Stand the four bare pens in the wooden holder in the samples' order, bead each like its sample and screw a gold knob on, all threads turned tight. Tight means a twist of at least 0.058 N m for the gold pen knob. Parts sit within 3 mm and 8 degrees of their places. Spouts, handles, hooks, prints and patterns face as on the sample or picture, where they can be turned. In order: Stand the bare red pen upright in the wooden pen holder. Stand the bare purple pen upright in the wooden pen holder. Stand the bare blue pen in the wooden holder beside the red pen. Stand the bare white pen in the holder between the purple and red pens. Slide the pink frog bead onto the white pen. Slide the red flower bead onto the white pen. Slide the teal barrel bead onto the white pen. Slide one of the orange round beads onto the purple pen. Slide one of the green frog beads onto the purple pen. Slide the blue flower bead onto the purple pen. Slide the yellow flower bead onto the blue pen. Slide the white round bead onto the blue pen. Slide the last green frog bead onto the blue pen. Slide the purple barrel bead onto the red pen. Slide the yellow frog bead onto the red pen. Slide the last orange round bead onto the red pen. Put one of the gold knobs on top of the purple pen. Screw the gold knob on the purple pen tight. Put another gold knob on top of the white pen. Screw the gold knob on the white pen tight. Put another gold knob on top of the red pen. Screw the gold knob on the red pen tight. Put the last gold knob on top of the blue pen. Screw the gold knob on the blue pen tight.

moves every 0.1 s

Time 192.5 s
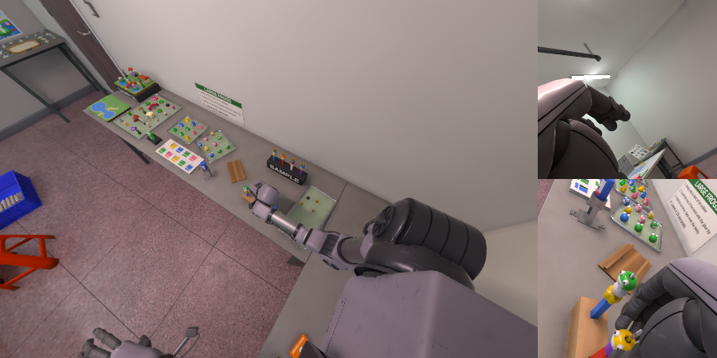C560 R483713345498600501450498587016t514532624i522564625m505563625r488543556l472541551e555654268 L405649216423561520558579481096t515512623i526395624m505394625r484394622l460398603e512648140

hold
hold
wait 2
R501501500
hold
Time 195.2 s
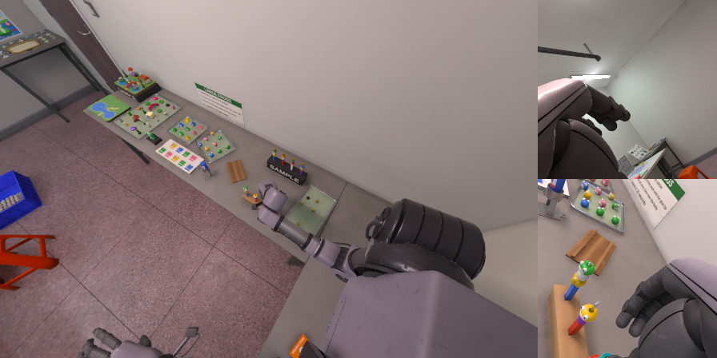C560 R497697335498600501476499597025t515528624i522567625m505568625r489540565l473538559e563654258 L405649216423561520558579481096t515512623i526395624m505394625r484394622l460398603e512648140

R538498472499519499500t500504500i500498500m500498500r500500499l500500499
R537504473499519499500t500507498i500497499m500496499r500500497l500500498
R538510473499519499500t500498500i500501500m500499500r500500501l500500501
R535517475499519499500t500496501i500502501
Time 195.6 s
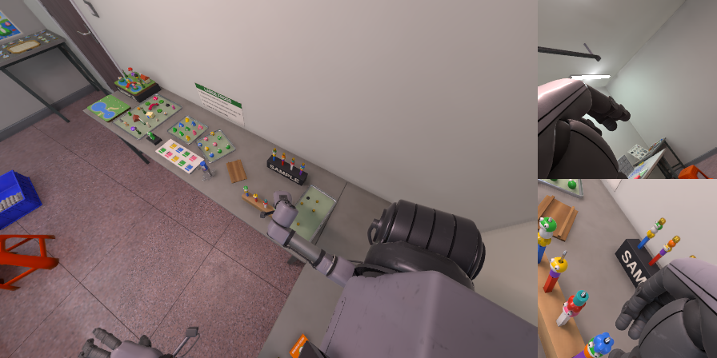C560 R512699324499600500503500600021t515530623i522566625m505566625r489540565l473538559e571651244 L405649216423561520558579481096t515512623i526395624m505394625r484394622l460398603e512648140

R532524477500519499500i500502501m500502501
R526532481500519500500
R519539486499519500500
R513542491499519499500
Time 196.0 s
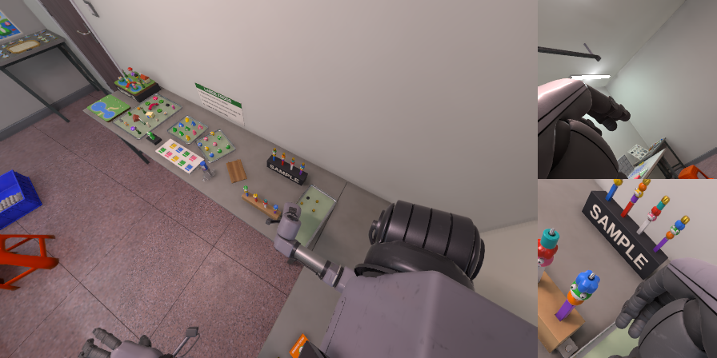C560 R522713317499600499530501595026t515526625i522567625m505567625r489540566l473537560e574649238 L405649216423561520558579481096t515512623i526395624m505394625r484394622l460398603e512648140

R507542495500518499500
R503536497500514499500
R501526499500510500500
R501515500500506500500
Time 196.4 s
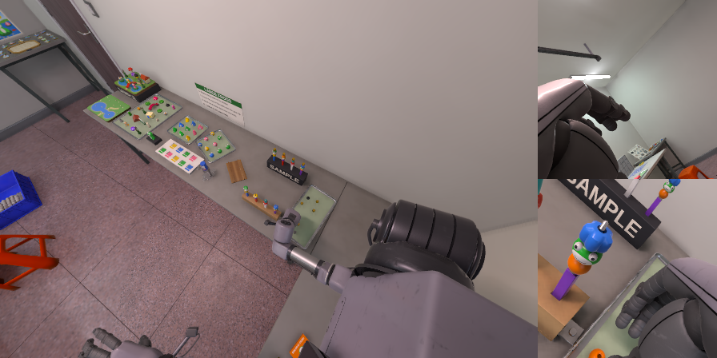C560 R524726315500600500547500588026t515526625i522567625m505567625r489540566l473537560e569651241 L405649216423561520558579481096t515512623i526395624m505394625r484394622l460398603e512648140

hold
hold
hold
hold
R500504500
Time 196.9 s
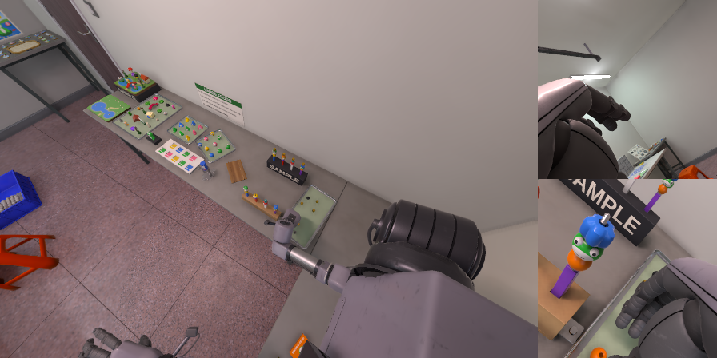C560 R524727315500600500548500588026t515526625i522567625m505567625r489540566l473537560e569651242 L405649216423561520558579481096t515512623i526395624m505394625r484394622l460398603e512648140

R500510500
R499516500
R499521501
R500522501
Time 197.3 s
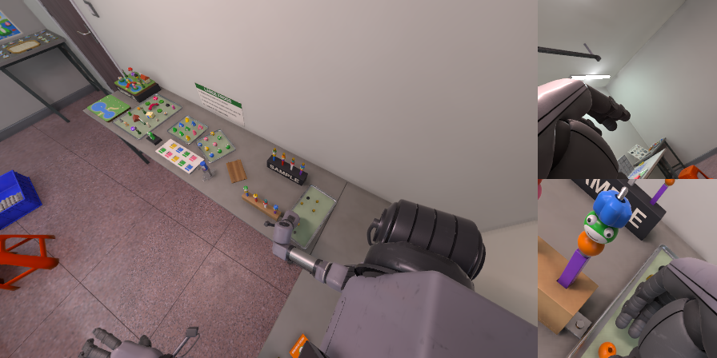C560 R524734315500600500548500588026t515526625i522567625m505567625r489540566l473537560e567652244 L405649216423561520558579481096t515512623i526395624m505394625r484394622l460398603e512648140

R500520500
R500514500
R500509500
hold
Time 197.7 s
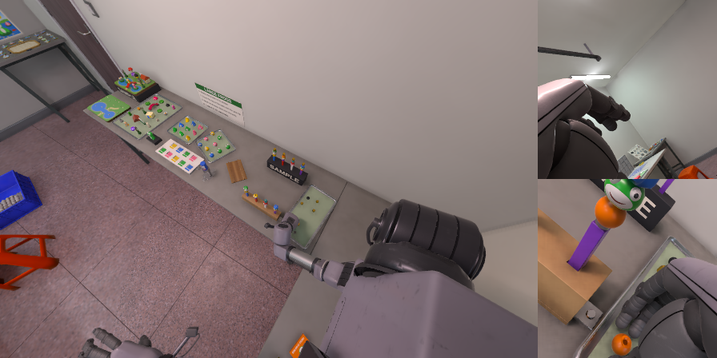C560 R524740316500600500548500588026t515526625i522567625m505567625r489540566l473537560e565652246 L405649216423561520558579481096t515512623i526395624m505394625r484394622l460398603e512648140

hold
Rt500503500i500498500m500498500
Rt500507500i500495500m500495500
Rm500495500
Rt500506500i500495500m500495500
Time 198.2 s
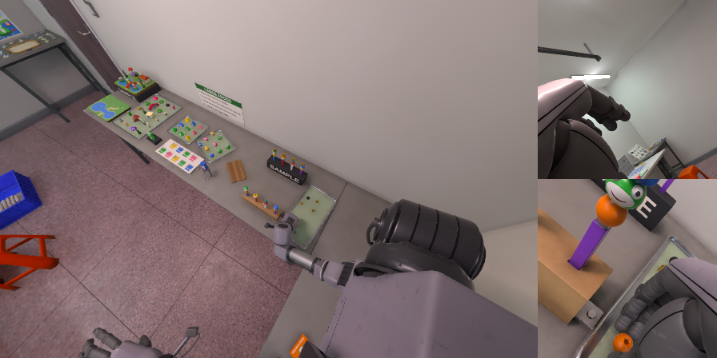C560 R524740316500600500548500588017t515531625i522563625m505563625r489540566l473537560e565652246 L405649216423561520558579481096t515512623i526395624m505394625r484394622l460398603e512648140

Rt500505500i500495500m500495500
Rt500501500i500495500m500499500
Rt500503499i500499499m500498499
Rt501508498i500498499m500497498r500500499l500500499
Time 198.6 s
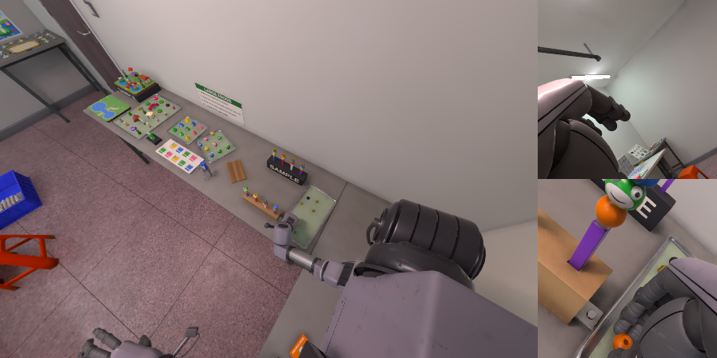C560 R524740316500600500548500588014t515532625i522560626m505561626r489540566l473537560e565652246 L405649216423561520558579481096t515512623i526395624m505394625r484394622l460398603e512648140

Rt501512496i500496498m500495497r500500497l500500497
Rt501514496i500494499m500494498
Ri500494498m500494498r500500497l500500497
Rr500500497l500500498
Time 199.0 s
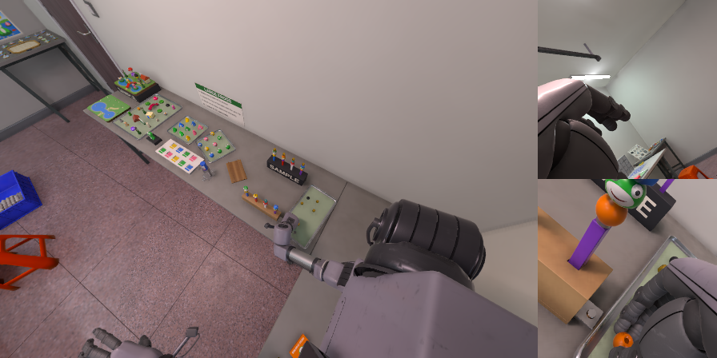C560 R524740316500600500548500588011t515534624i522560626m505561625r489540563l473538557e565652246 L405649216423561520558579481096t515512623i526395624m505394625r484394622l460398603e512648140

Rr500500497l500500498
Rr500500497l500500498
hold
R500499500r500501497l500501498
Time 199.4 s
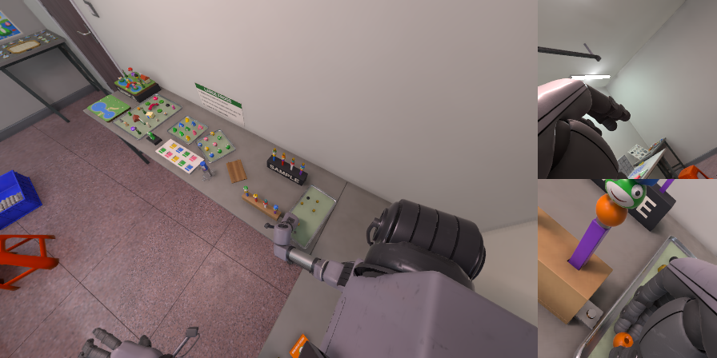C560 R524740316500600500548500588011t515534625i522560625m505561625r489540560l473538554e565652246 L405649216423561520558579481096t515512623i526395624m505394625r484394622l460398603e512648140

R500493500500499500500
R500484500500497500500
R499472500500492500500r500501498l500501498
R499461501500488500500
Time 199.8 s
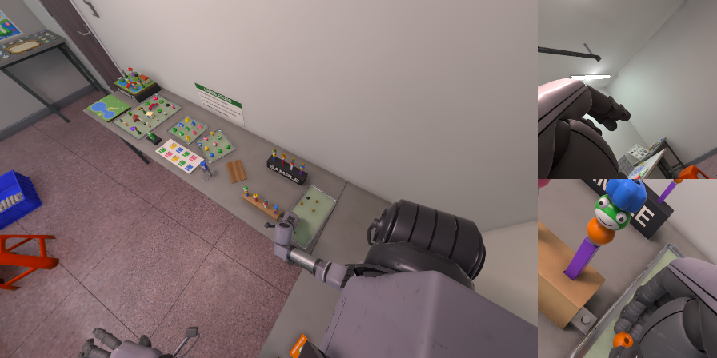C560 R523734316500600500543500590011t515534625i522560625m505561625r488541557l473539552e568652243 L405649216423561520558579481096t515512623i526395624m505394625r484394622l460398603e512648140

R498456502500485500500
R496455504500483500500r500502499l500501499
R492456506500481500500
R488458509500481500500
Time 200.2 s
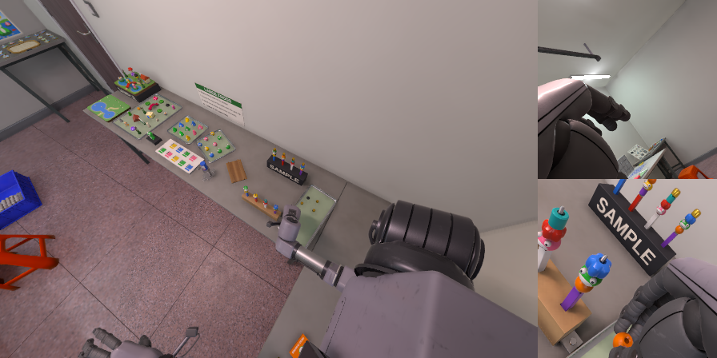C560 R522715317500600499520501598011t515534625i522560625m505561625r488543555l472540551e575649238 L405649216423561520558579481096t515512623i526395624m505394625r484394622l460398603e512648140

R483462513500481500500
R478465516500481500500
R473472520500481500500
R468478523500481500500
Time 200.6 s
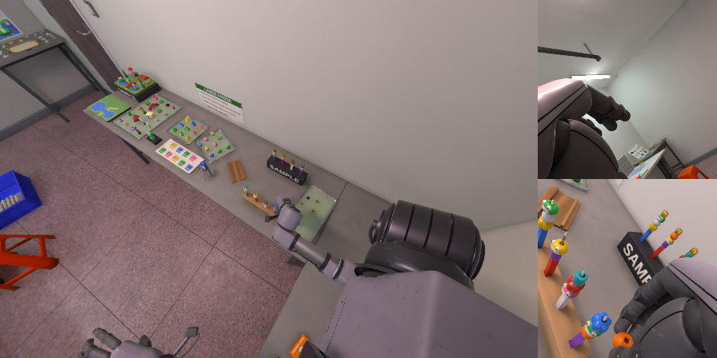C560 R513700323500600499493501600011t515534625i522560625m505561625r488543555l472540551e574650243 L405649216423561520558579481096t515512623i526395624m505394625r484394622l460398603e512648140

R466486525500481500500
R465491526500481500500
R464496527500480501500
R463499527501480501500
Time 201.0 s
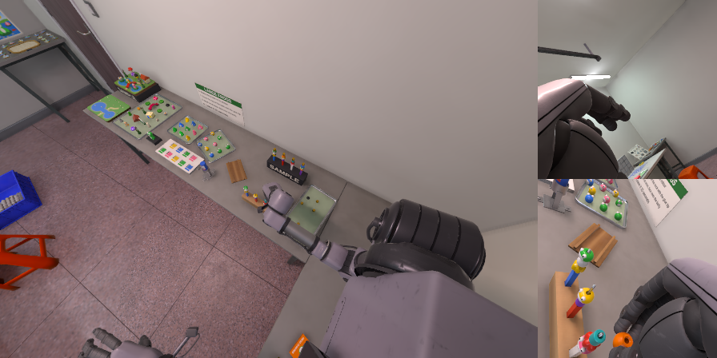C560 R498696334501600499465501594011t515534625i522560625m505561625r488543555l472540551e567653257 L405649216423561520558579481096t515512623i526395624m505394625r484394622l460398603e512648140

R465502526501482500500
R468504523500484500500
R477504518500488501500
R485504512500491501500
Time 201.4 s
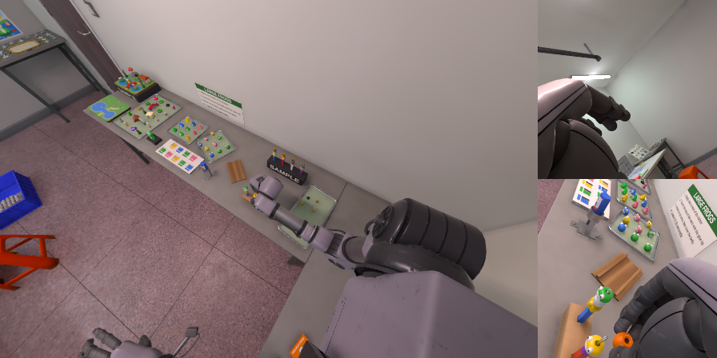C560 R485697344500600500444500583011t515534625i522560625m505561625r488543555l472540551e559654269 L405649216423561520558579481096t515512623i526395624m505394625r484394622l460398603e512648140

R493503505
hold
hold
hold
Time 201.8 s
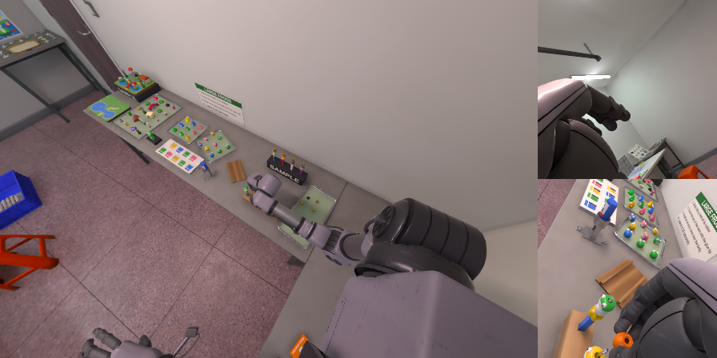C560 R483698345500600500441500581011t515534625i522560625m505561625r488543555l472540551e558653271 L405649216423561520558579481096t515512623i526395624m505394625r484394622l460398603e512648140

R500502499
R499504499
R499507498
R499509498
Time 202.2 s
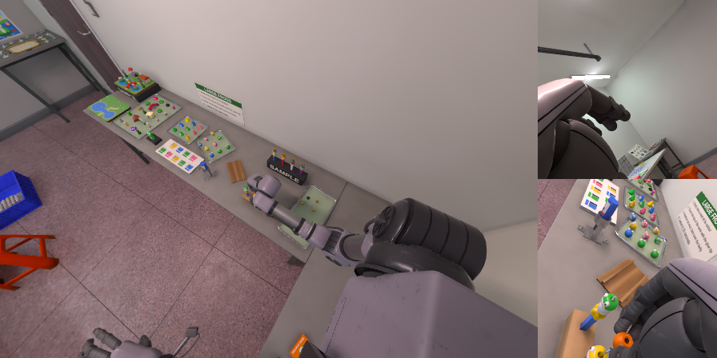C560 R483700345500600500441500581011t515534625i522560625m505561625r488543555l472540551e557653271 L405649216423561520558579481096t515512623i526395624m505394625r484394622l460398603e512648140

R499512498
R499514499
R500515500
R500515500500499500500
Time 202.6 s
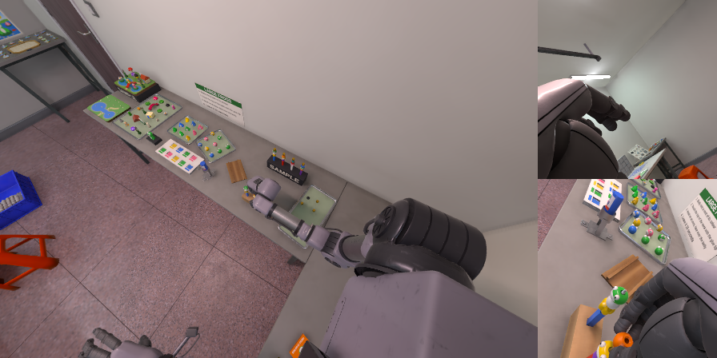C560 R483705345500600500441500581011t515534625i522560625m505561625r488543555l472540551e557654270 L405649216423561520558579481096t515512623i526395624m505394625r484394622l460398603e512648140

R500512500
R500508500
hold
hold
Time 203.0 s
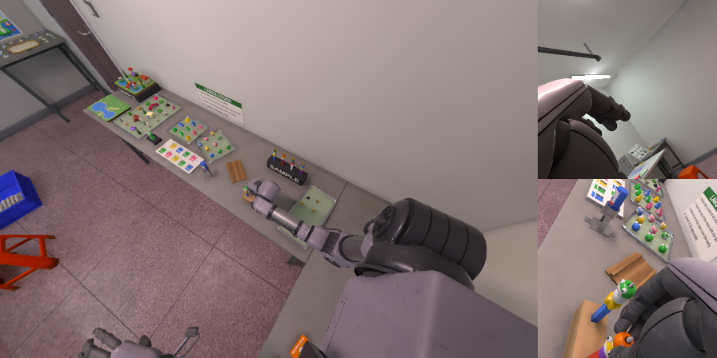C560 R483709345500600500441500580011t515534625i522560625m505561625r488543555l472540551e556654270 L405649216423561520558579481096t515512623i526395624m505394625r484394622l460398603e512648140

hold
Rt501509498i500495499m500495498
Rt500503499i500498499m500498499
Rt500499500i500501500m500501500
hold
Ri500501500m500501500
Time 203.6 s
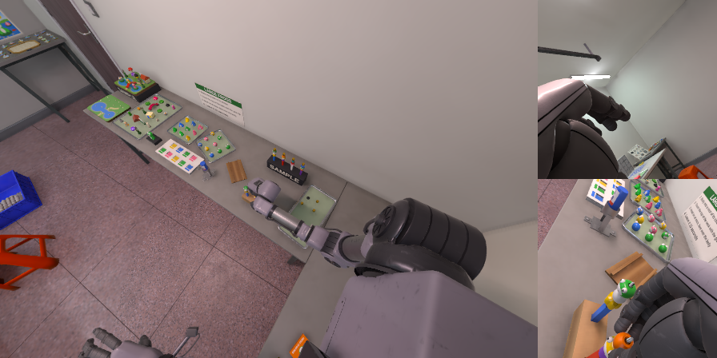C560 R483709345500600500441500580015t515532625i522562625m505562626r488543555l472540551e556654270 L405649216423561520558579481096t515512623i526395624m505394625r484394622l460398603e512648140

Rt500499500i500501500m500501500
Rt500497500i500503500m500503500
Rt500494500i501506500m500505500r500499503l500499502
Rt500496500i500504500m500503500r500499505l500499504
Ri500501500r500499505l500499505
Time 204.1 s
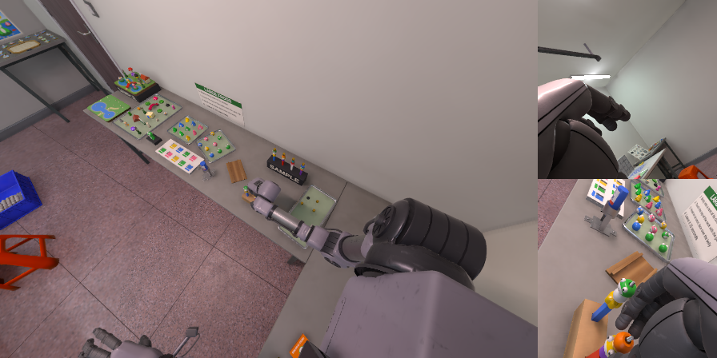C560 R483709345500600500441500580024t515528625i522567625m505567626r488543558l472539553e556654270 L405649216423561520558579481096t515512623i526395624m505394625r484394622l460398603e512648140

Rr500499505l500499505
Rm500499500r500499505l500499504
Rr500499504l500499503
Rr500499503l500499502
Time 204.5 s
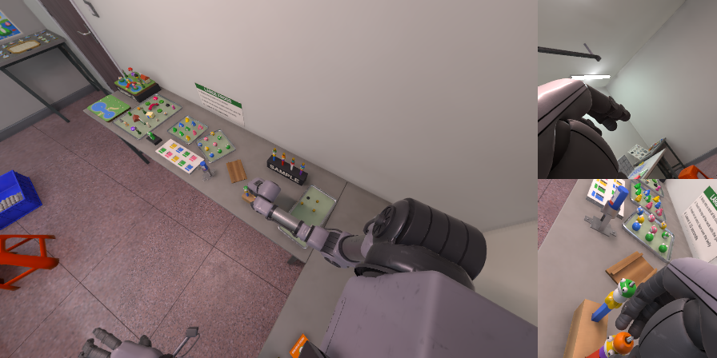C560 R483709345500600500441500580024t515527625i522566625m505566626r489541564l473538558e556654270 L405649216423561520558579481096t515512623i526395624m505394625r484394622l460398603e512648140

Rr500499502
hold
R500496500
R501491500
R506485500500499500500
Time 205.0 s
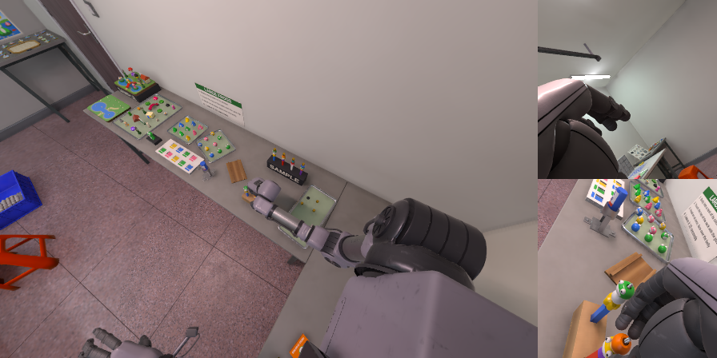C560 R483707345500600500441500581023t515527625i522566625m505566626r489540566l473537559e557654270 L405649216423561520558579481096t515512623i526395624m505394625r484394622l460398603e512648140

R513482501500497500500
R524484502500492500500
R534491502500488500500
R542500502500485500500
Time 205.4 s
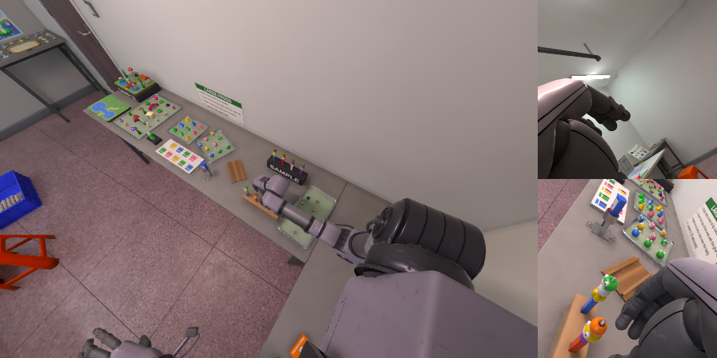C560 R492701345500600500433500574023t515527625i522566625m505566626r489540566l473537559e569652273 L405649216423561520558579481096t515512623i526395624m505394625r484394622l460398603e512648140

R546507502500483500500t500501500
R547511502500482500500
R547512502500481500500
R546513503499481500500
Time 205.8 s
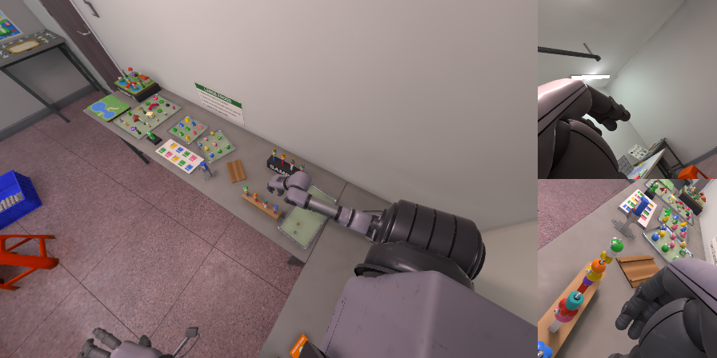C560 R511705346501600501416500554023t515528625i522566625m505566626r489540566l473537559e594641283 L405649216423561520558579481096t515512623i526395624m505394625r484394622l460398603e512648140

R546514503499482501500
R546514503499483501500
R547515502500482500500
R546515502500481500500
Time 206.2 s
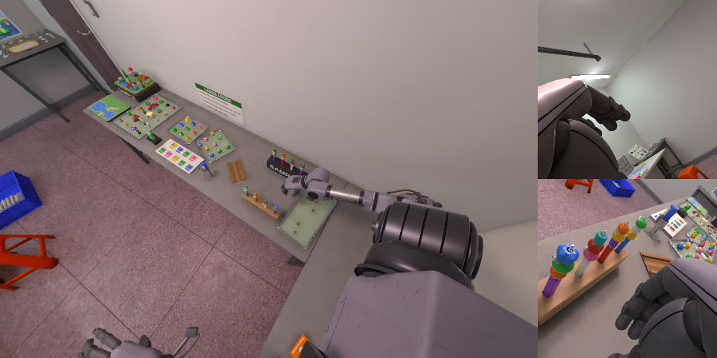C560 R531711347500600501405500530022t515528625i522566625m505566626r489540566l473537559e610626294 L405649216423561520558579481096t515512623i526395624m505394625r484394622l460398603e512648140

R546515502499482500500
R547515502499482500500
R546515502500482500500
R545515502500481500500
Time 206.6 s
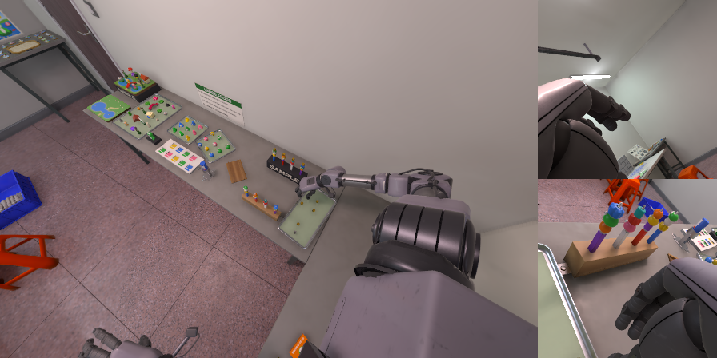C560 R550717348500600501400500505022t515528625i522566625m505566626r489540566l473537559e614613305 L405649216423561520558579481096t515512623i526395624m505394625r484394622l460398603e512648140

R543515501499481500500
R540516501499482500500
R535517500499484500500
R525515499499488500500
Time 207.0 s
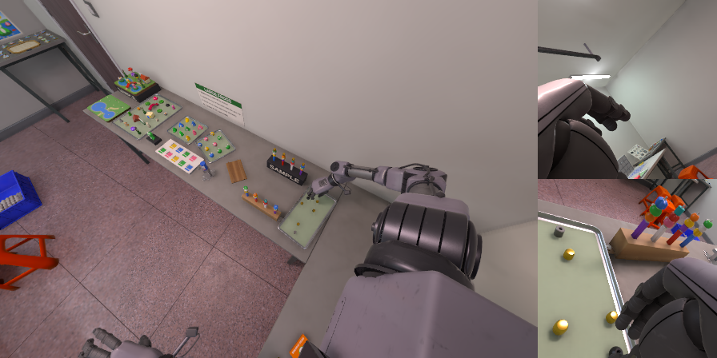C560 R567724348500600501402500480022t515528625i522566625m505566626r489540566l473537559e611615307 L405649216423561520558579481096t515512623i526395624m505394625r484394622l460398603e512648140

R516511500499492500500
R507506500
R502503500500498499500
hold
